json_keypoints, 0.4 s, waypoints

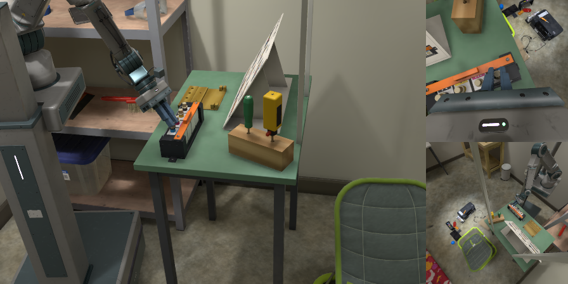R -102 -473 102, -28 -54 -80, -89 46 0, 12. Base. Camera -1382 -698 856, 84 7 -54, 4 -100 -6
{"arm": {"points": [-69.0, -408.7, 197.4, -88.2, -480.5, 101.8, -116.5, -465.7, 101.7]}, "base": [0.0, 0.0, 0.000]}

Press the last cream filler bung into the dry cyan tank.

{"arm": {"points": [-58.1, -418.7, 188.9, -92.4, -482.3, 92.1, -113.5, -465.0, 92.1]}}
